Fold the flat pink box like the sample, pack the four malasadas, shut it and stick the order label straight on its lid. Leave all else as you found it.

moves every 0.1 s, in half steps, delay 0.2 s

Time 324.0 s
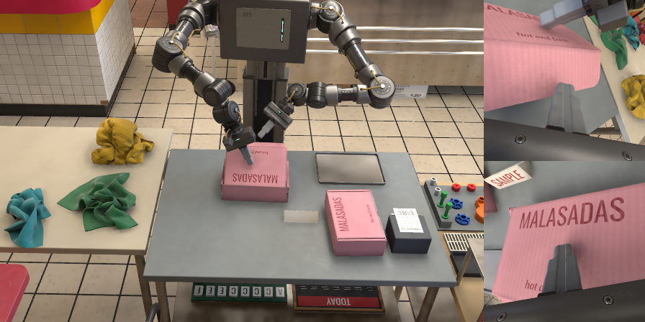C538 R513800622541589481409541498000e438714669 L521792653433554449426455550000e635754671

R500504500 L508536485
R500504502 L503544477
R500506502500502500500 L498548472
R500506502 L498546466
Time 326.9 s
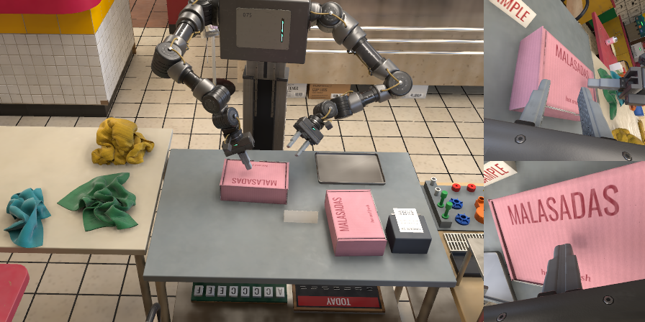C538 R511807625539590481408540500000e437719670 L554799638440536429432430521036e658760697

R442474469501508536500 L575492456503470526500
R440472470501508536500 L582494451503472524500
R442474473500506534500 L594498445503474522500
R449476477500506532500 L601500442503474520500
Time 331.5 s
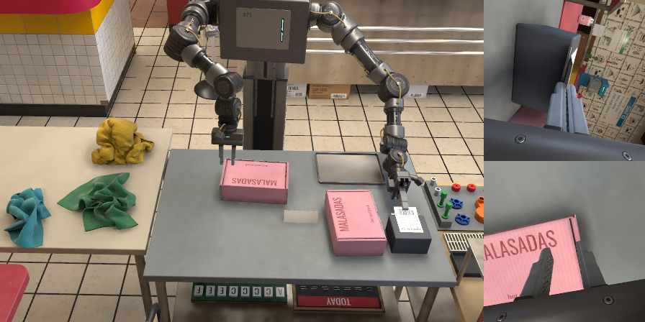C538 R491796616498598479400499508030e452703667 L645812573497520402500402480000e652762691

L500474500
L498454500
L498442502
L500430502
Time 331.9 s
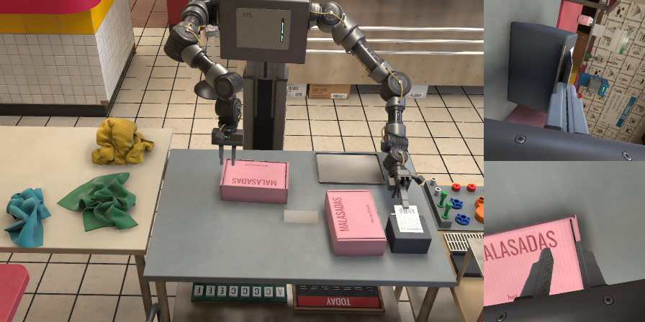C538 R492796615498598479400499508030e452703667 L645810572497521402500402479000e654760692

L500428500
L500450500
L500478500
hold
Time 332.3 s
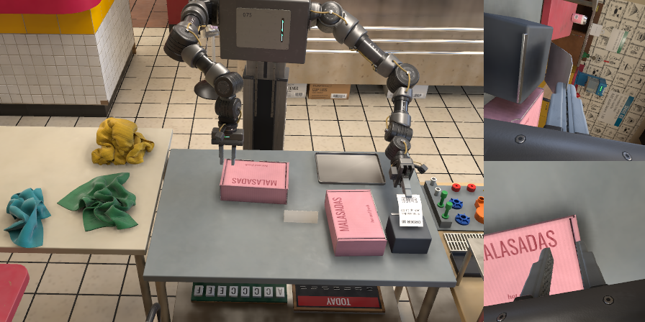C538 R491796616498598479400499508030e451703667 L645798573497521402499402479000e661753694

hold
hold
L463490523e511488507
L427482546502500500500e518484516
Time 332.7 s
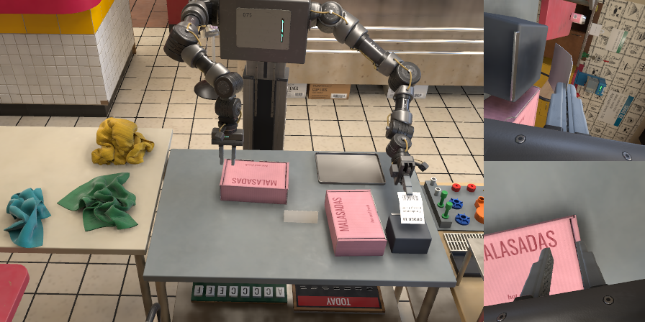C538 R491796616498598479400499508030e451703667 L645795573497521402499402479000e662751694

L403476561504502499500
L401474563
L395478562502502500500
L395482560504502499500
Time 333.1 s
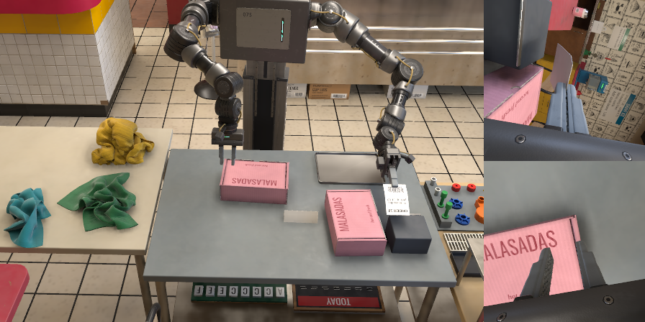C538 R491796616498598479400499508030e452703667 L631792581497522403499402478000e665749697

L394486556504502499500
L394490554504502499500
L390494553e465538482
L390496551502502500500
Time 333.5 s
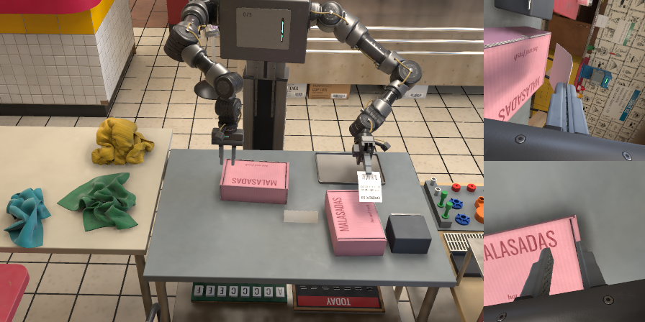C538 R492796616498598479400499508030e452703667 L611789593496525403499403475000e664751698

L387502549502502500500
L389506547504502499500
L389510545504502499500
L389510545e397578481
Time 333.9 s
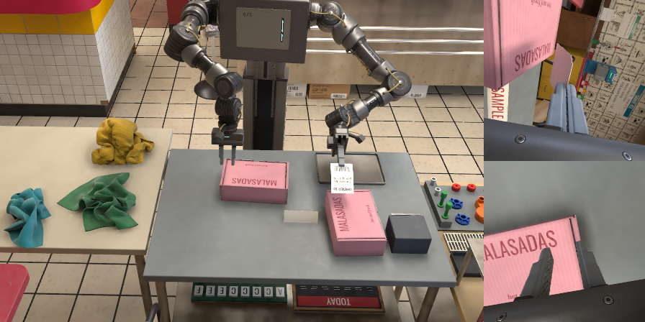C538 R491796616498598479400499508030e452703667 L589788603494527404498404473000e655761694

L387514545502502500500e380588496
L387512543502502500500e366598522
L387514543504502499500e353606552
L387512543e344598569
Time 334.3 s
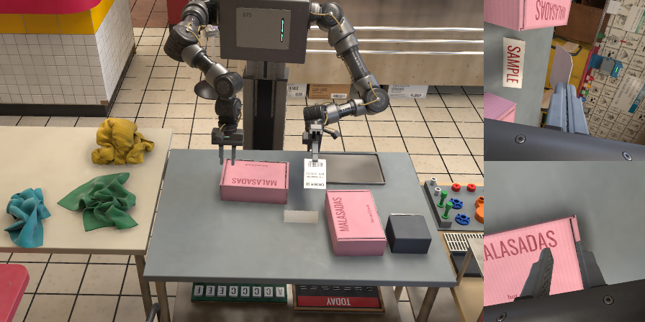C538 R491796616498598479400499508030e452703667 L567791612493529405498404471000e636776691

L389512545502500500500e341582579
L389512545502500500500e342564587
L389514543504502497500e347546593
L389512543e349528596
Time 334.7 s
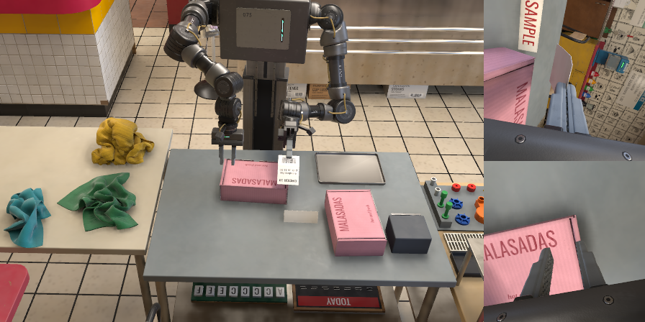C538 R491796616498598479400499508030e452703667 L547793620492531405498405469000e606795703

L395512542502502500500e370510582
L406510539e405496545
L439506524502502500500e449492511
L475502509
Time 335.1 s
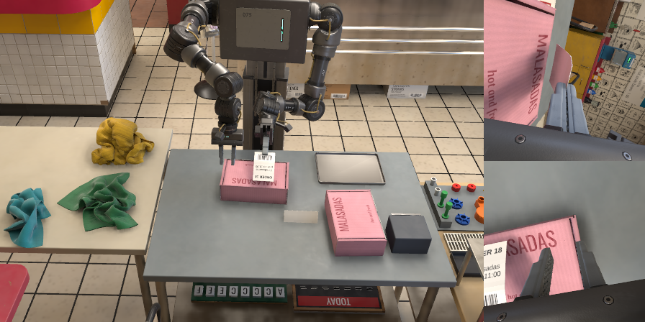C538 R491796616498598479400499508030e452703667 L523796629491534406496406467000e578802721

hold
hold
hold
hold
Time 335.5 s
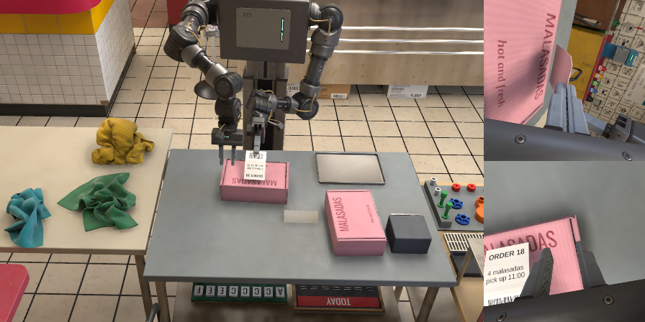C538 R492796616498598479400499508030e452703667 L518796631491534406496406466000e571801722

R538512495 L498524502500498502500
R577526488500500498500 L501548504e505508526
R603536484 L503556508e503510538
R599536485 L503548510500498500500
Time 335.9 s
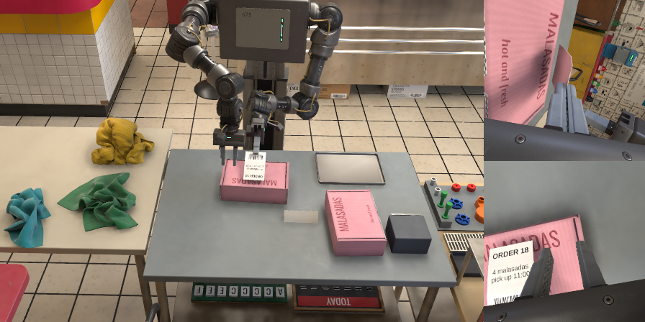C538 R495798615498598479400500508030e453703667 L517799631491534406497406466000e572801723

R577534488 L500540512
R551536491 L498534512
R528542494 L499522508
R516548498
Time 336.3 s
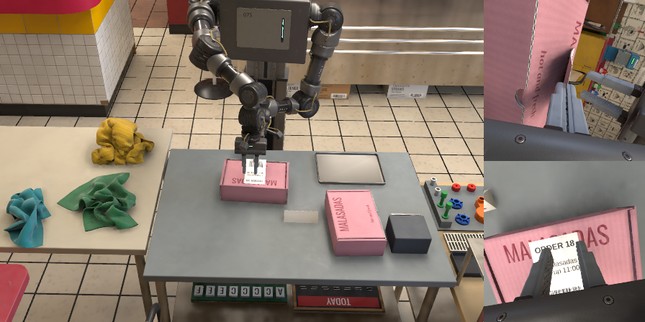C538 R513805612498598479400500508030e473711666 L518808633492534406497406466000e572803729

R506544499
R502530500 L500500500500500500514
R498516500
hold
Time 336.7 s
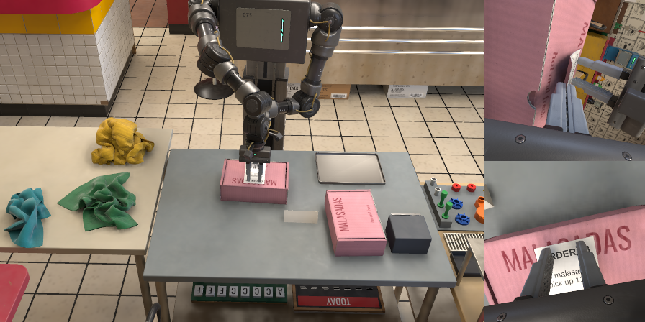C538 R516813612498598479400500508030e480719668 L518810634492534406497406466000e573803730

hold
hold
hold
L500500502
L505498522
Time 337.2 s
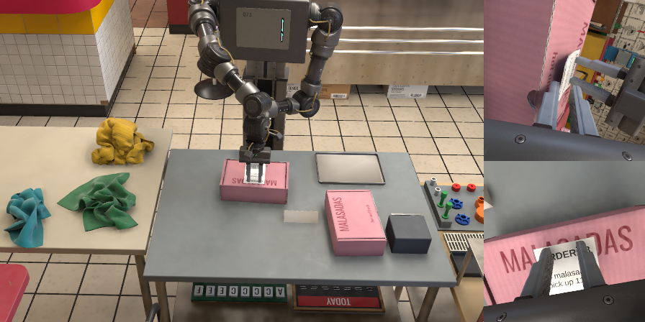C538 R516813612498598479400500508030e480719668 L518810634492534406497406466014e573803730

L509496541
L520490542
L532480528
L555466517
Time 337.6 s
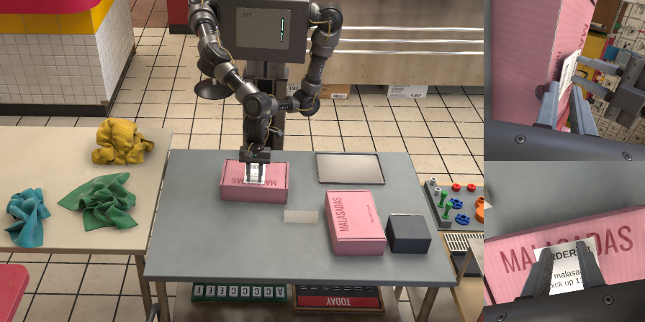C538 R516813612498598479400500508030e480719668 L519810639492534406497406466014e574804733

R500508500 L576458512500500500540e541506535
R498498500 L596458508500500500540e555506535
R499488504 L603462503500500500540
R500486518 L607468498500500500526
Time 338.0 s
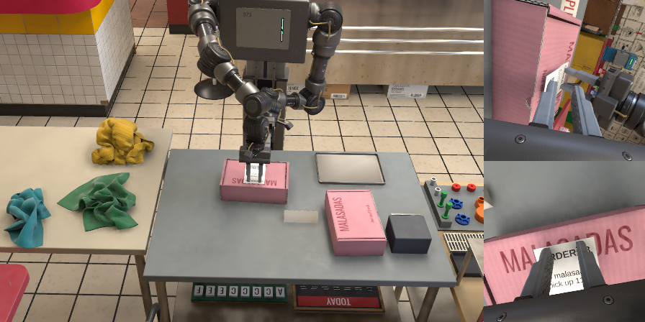C538 R516813612498598479400500508030e480719668 L531803643492534406497406466026e581805738

R504488532 L604474496
R504496546e473482493 L593480498
R502500546e475486495 L572486499
R502508532e486496498 L542492498
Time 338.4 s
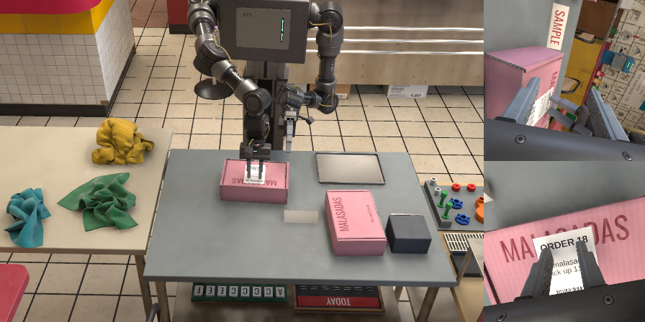C538 R516811616498598479400500508030e477717667 L551797643491535407497406466059e596806741

R500514512
R500518502
R500516500
hold
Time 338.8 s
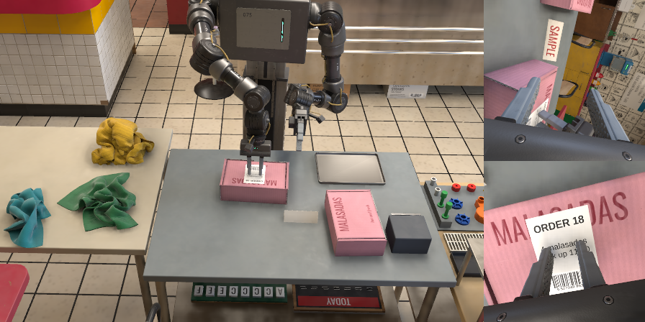C538 R517813621498598479400500508030e473716667 L559796643491535407497406466059e605805741

R500508500
R500498502
R501488506
R500486518
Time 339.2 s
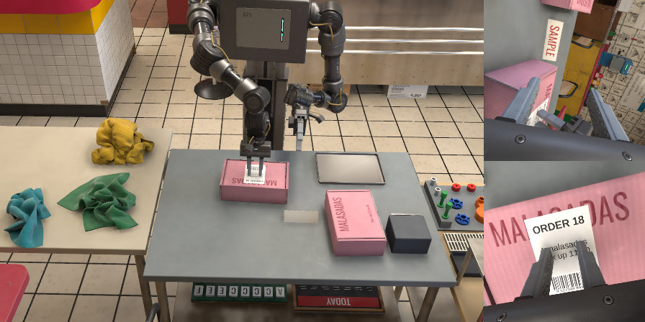C538 R517813621498598479400500508030e474717667 L559795643492534406497406466059e605805741

R502490532
R504496544
R504500546
R502508530
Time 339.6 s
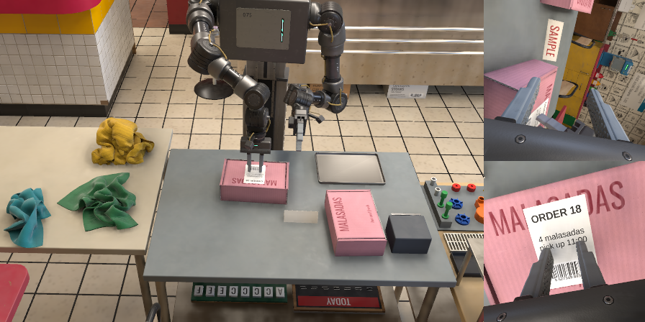C538 R517812626498598479400500508030e472715666 L559795643492534406497406466059e605805741

R502514514
R501516504
R500516500
hold
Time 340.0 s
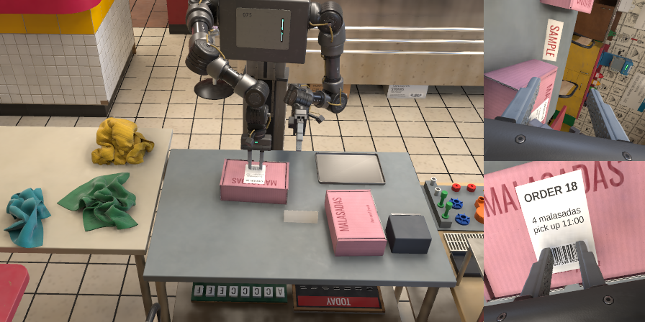C538 R517813631498598479400500508030e470715666 L559796643492534406497406466059e605805741

hold
hold
hold
hold
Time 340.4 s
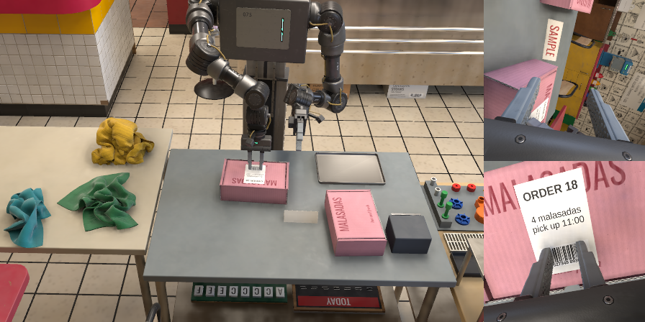C538 R517814631498598479400500508030e470716666 L559795643492534406497406466059e605805741

L502500498
hold
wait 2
R496476499 L500502498
R488444500500500500540
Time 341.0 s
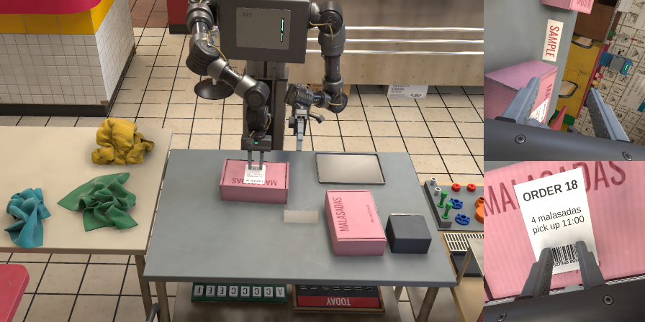C538 R517814631498598479400500508030e470716666 L559795643492534406497406466059e605805741

R468426500
R444434503
R418444505e418450505
R402452505e407452510 Le502498498
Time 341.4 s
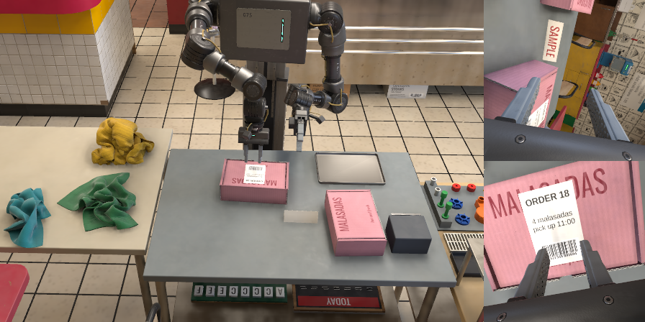C538 R514804631498598479400500508047e466710666 L559796643492534406497406466059e605805741

R394454504e401456515
R396454504e402462521
R396454506e405464527
R398456505e407464532
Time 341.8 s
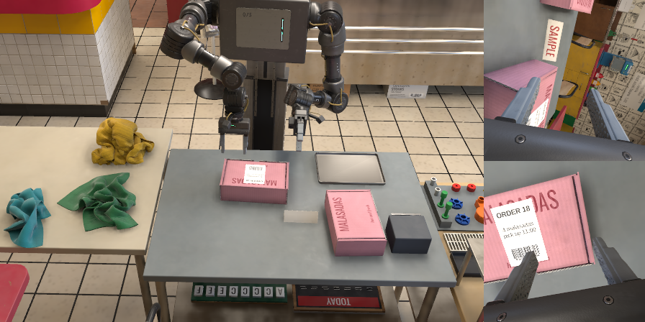C538 R495794632498598479400500508070e448700668 L559796643492534406497406466059e606805740

R406460504502502500500e420468533
R422468504e433474531
R454480502
hold
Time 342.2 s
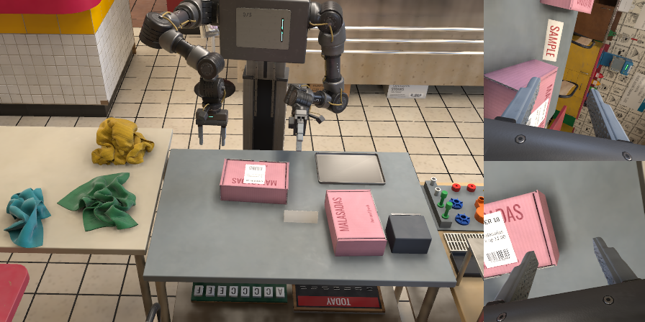C538 R475786633499598479400501509070e430694674 L559796643492534406497406466059e606805740

hold
hold
hold
hold
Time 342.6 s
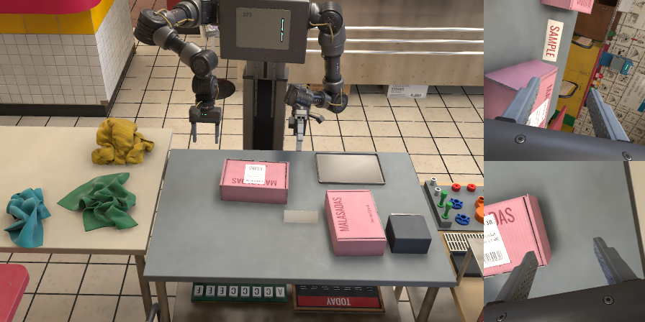C538 R472784633499598479400500509070e425692676 L559796643492534406497406466059e606805740

hold
hold
hold
hold
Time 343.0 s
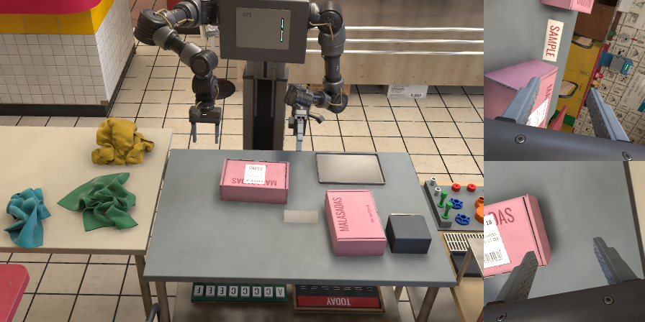C538 R472784633498598480400500509070e425692676 L559796643492534406497406466059e606805740

hold
hold
hold
hold
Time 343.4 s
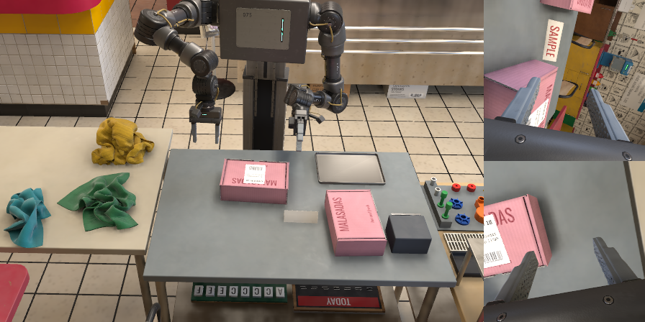C538 R472784633498598480400500509070e425692676 L559796643492534406497406466059e606805740

hold
hold
hold
hold
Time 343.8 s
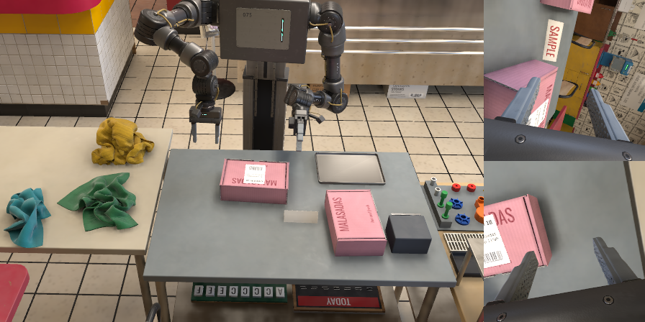C538 R472784633498598480400500509070e425692676 L559796643492534406497406466059e606805740

done
